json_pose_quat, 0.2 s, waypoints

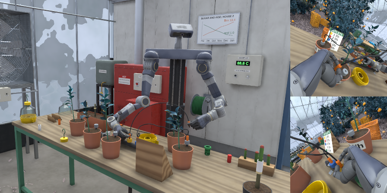R 536 -264 81, 20 92 -35, 98 -17 11, 7, tips 19 31 106, 18 61 107, 6 45 62, -10 43 56, -21 42 51. L 481 101 180, -15 -88 -45, -99 17 0, 2, tips 16 -34 106, 19 -57 108, 6 -46 62, -10 -44 56, -22 -42 51. Base. Camera 1996 62 624, -97 -16 -18, -17 99 3
{"right": {"position": [0.536, -0.264, 0.081], "rotation": [0.330, -0.607, -0.554, -0.465], "gripper": 0.007, "thumb": [0.019, 0.031, 0.106], "index": [0.018, 0.061, 0.107], "middle": [0.006, 0.045, 0.062], "ring": [-0.010, 0.043, 0.056], "little": [-0.021, 0.042, 0.051]}, "left": {"position": [0.481, 0.101, 0.180], "rotation": [0.400, 0.550, -0.652, 0.335], "gripper": 0.002, "thumb": [0.016, -0.034, 0.106], "index": [0.019, -0.057, 0.108], "middle": [0.006, -0.046, 0.062], "ring": [-0.010, -0.044, 0.056], "little": [-0.022, -0.042, 0.051]}, "base": [0.000, 0.000, 0.000]}

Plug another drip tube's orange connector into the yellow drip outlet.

{"right": {"position": [0.534, -0.264, 0.085], "rotation": [0.342, -0.611, -0.546, -0.460], "gripper": 0.013, "thumb": [0.018, 0.027, 0.106], "index": [0.018, 0.066, 0.107], "middle": [0.006, 0.044, 0.068], "ring": [-0.010, 0.041, 0.062], "little": [-0.022, 0.040, 0.057]}, "left": {"gripper": 0.000, "thumb": [0.018, -0.044, 0.101], "index": [0.022, -0.044, 0.099]}}
